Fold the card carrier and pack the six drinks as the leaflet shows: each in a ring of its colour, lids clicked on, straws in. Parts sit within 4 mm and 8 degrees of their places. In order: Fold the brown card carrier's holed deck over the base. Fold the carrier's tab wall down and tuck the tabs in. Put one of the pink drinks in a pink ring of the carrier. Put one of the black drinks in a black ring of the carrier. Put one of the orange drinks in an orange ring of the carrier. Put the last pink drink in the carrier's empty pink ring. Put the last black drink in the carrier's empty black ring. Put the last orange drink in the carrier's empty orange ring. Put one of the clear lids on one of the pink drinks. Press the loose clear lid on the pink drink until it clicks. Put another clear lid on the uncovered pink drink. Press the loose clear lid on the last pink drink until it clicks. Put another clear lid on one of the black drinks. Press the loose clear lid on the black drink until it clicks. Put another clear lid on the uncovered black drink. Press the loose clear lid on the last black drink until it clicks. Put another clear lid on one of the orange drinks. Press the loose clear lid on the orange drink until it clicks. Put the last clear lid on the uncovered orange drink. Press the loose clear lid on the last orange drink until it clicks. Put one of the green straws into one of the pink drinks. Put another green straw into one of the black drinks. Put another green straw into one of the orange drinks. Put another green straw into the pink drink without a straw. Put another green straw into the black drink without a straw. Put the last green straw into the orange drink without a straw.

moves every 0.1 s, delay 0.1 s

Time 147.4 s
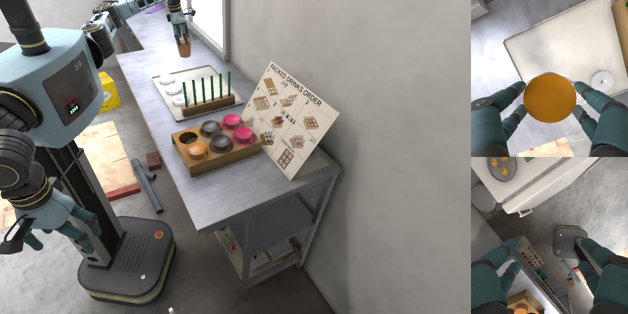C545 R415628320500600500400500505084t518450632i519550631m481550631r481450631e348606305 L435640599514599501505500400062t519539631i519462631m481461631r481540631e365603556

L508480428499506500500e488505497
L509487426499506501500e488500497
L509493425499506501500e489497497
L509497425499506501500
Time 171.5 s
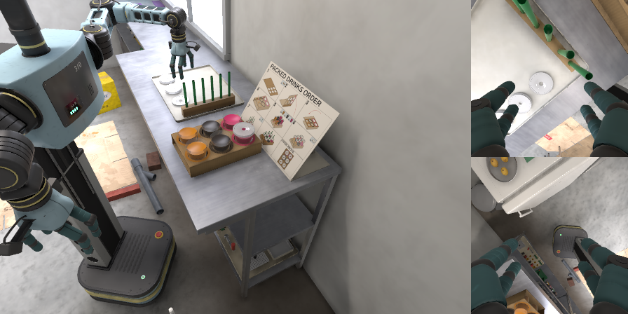C545 R415628320500600501400500505084t518450632i519550631m481550631r481450631e348606305 L438655545501600499469500405092t519554631i519446631m481447631r481554631e362598555

L477563523e484499495
Re498500500 L485568515e499500499
L490567510e509502503
Re498498500 L493556507e511502504
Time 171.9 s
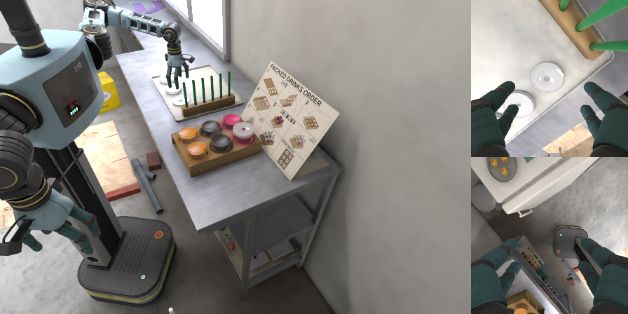C545 R415628320500600501400500505084t518450632i519550631m481550631r481450631e348606305 L432675551500600499469499405092t519554631i519446631m481447631r481554631e359598555

L494543505e510502503
L496526503
L497513501
hold
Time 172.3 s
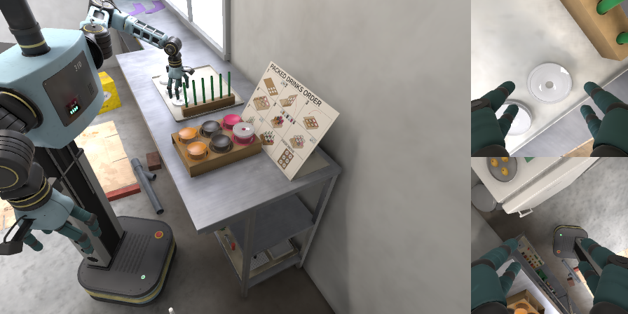C545 R415628320500600500400500505084t518450632i519550631m481550631r481450631e348606305 L431686552500600500469500405092t519554631i519446631m481447631r481554631e362598555

hold
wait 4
L500499499
hold
hold
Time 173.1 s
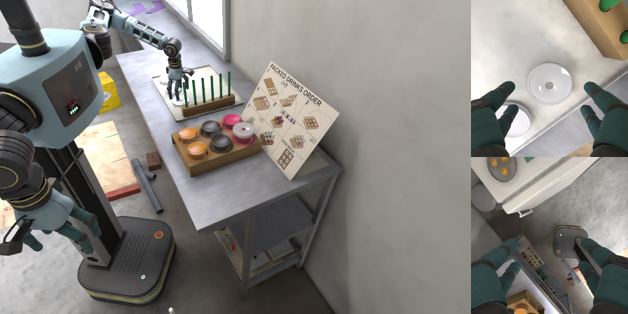C545 R415628320500600500400500505084t518450632i519550631m481550631r481450631e348606305 L431687552500600500469500405092t519554631i519446631m481447631r481554631e362598555

L500500499
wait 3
L499506500
L500513500
L500521500
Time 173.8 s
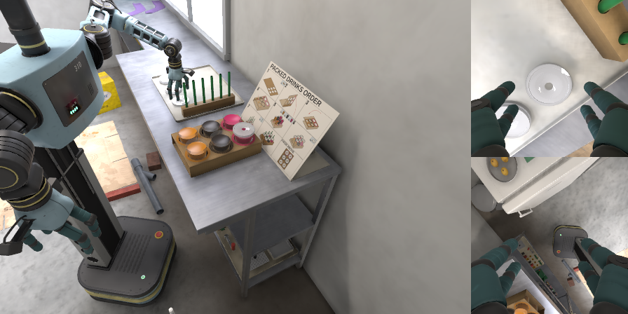C545 R415628320500600500400500505084t518450632i519550631m481550631r481450631e348606305 L431688552500600500469500405092t519554631i519446631m481447631r481554631e363599556

L500526500
L499526501
L498522501
L498514500
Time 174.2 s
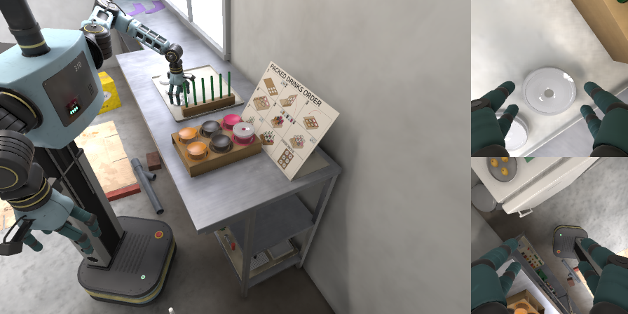C545 R415628320500600500400500505084t518450632i519550631m481550631r481450631e348606305 L431695552500600500469500405092t519554631i519446631m481447631r481554631e367599557

hold
hold
hold
hold
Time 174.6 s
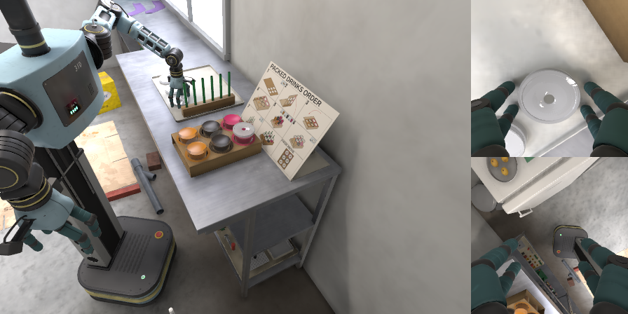C545 R415628320500600500400500505084t518450632i519550631m481550631r481450631e348606305 L431698552500600500469500405092t519554631i519446631m481446631r481554631e368599557

Lt500487500i500513500m500512500r500488500
hold
Lt500488500i500512500m500512500r500488500
Lt500499500i500501500m500501500r500499500
Lt500496501i500506501m500506501r500496501
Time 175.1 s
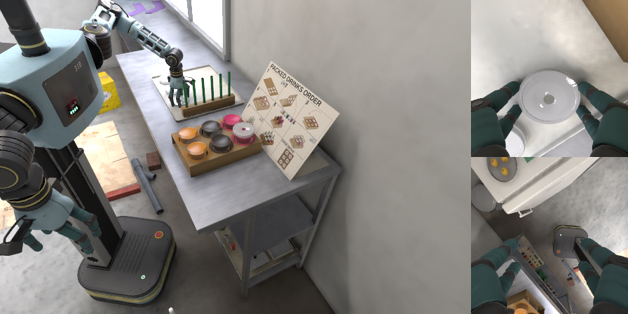C545 R415628320500600500400500505084t518450632i519550631m481550631r481450631e348606305 L431698552500600500469500405076t519546631i519453631m481452631r481547631e368599557

hold
Lt500496500
L500500500r500495500
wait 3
L499491500
L499479500e487501498
L499462500
L499448500
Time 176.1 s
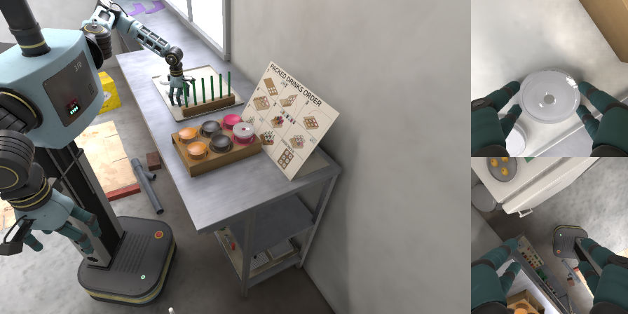C545 R415628320500600500400500505084t518450632i519550631m481550631r481450631e348606305 L431694552500600500469500405076t519546631i519453631m481452631r481547631e365599556

L499437500
L499431500e476496492
Re501502500 L501429498e483498494
L505429494e492501497
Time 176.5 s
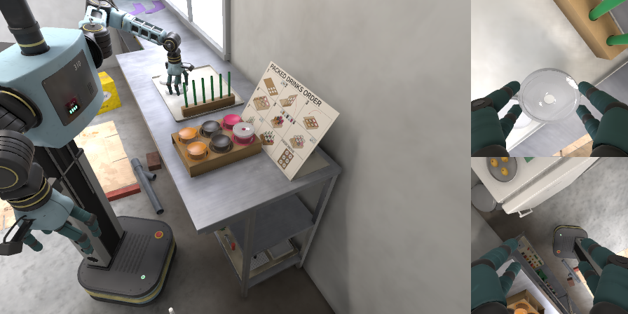C545 R415628320500600500400500505084t518450632i519550631m481550631r481450631e348607305 L431675552501600500470500405076t519546631i519453631m481452631r481547631e357598554

L514434485
L524443474
L535458464
L543473456
